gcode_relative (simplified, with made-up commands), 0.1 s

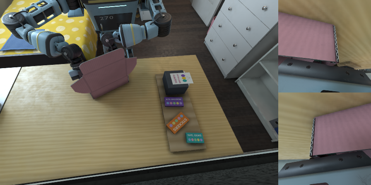R 598 -220 25, 52 12 -84, -32 94 -7, 17. L 518 -8 23, 45 23 -86, -36 93 6, 15. Base. Camera 1057 -25 653, -50 12 -86, 21 98 2

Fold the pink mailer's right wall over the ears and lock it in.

T1 G91 G1 X0.0 Y0.0 Z0.0 A0.0 B0.0 C0.0 S15.6
T2 G91 G1 X-0.3 Y0.3 Z2.9 A0.0 B0.0 C0.0 S22.4
